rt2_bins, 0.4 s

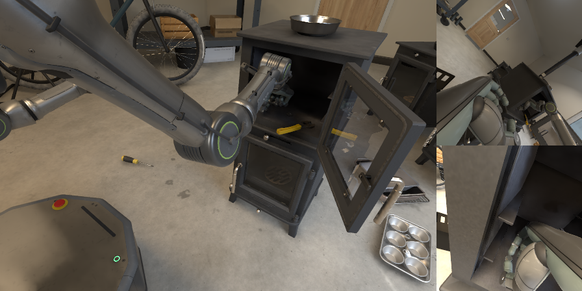R 812 -266 510, 8 20 -98, 100 -2 8, 6, tips 22 38 128, 22 70 129, 8 54 83, -11 49 75, -25 48 67. L 580 72 603, 0 -100 0, -100 0 1, 19, tips 20 -30 128, 20 -82 130, 7 -51 88, -12 -48 78, -26 -47 71. Camera 55 -580 921, 66 46 -59, 59 -81 3

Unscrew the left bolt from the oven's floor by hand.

0 128 128 128 128 128 128 255 126 133 127 129 124 127 128 128 128 128 128 128 128 128 128 128 128 128 128 128 128 211 128 128 128 128 128 128 128 128 128 128 128 128 128 128 128
